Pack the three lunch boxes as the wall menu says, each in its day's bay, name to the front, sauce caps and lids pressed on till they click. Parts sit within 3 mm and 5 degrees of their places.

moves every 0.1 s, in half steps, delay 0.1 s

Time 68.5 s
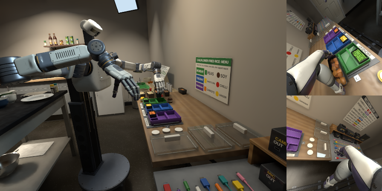C516 R480540407500600500592500460096t515488623i521606624m504606625r487607622l472604602e377505394 L524573545500600499489501599096t516516621i522391621m503392622r488384616l472387596e486533642

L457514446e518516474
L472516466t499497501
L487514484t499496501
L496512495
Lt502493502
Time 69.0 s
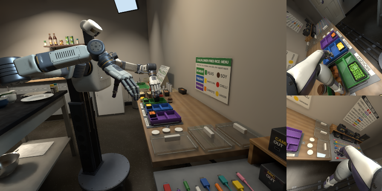C516 R479540407501600500592499460096t515488623i521606624m504606625r487607622l472604602e378505394 L515575534500600500488500599096t512514622i522394622m503397623r488384616l472387596e490535636

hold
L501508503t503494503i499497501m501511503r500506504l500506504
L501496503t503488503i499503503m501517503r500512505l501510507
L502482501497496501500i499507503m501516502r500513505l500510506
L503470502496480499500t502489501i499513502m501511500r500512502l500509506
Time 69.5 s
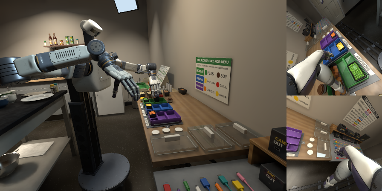C516 R480540407500600500592500460096t515488623i521606624m504606625r487607622l472604602e377505394 L515574534500600500487500599086t514505625i521396625m504412625r488394621l472396602e490535636

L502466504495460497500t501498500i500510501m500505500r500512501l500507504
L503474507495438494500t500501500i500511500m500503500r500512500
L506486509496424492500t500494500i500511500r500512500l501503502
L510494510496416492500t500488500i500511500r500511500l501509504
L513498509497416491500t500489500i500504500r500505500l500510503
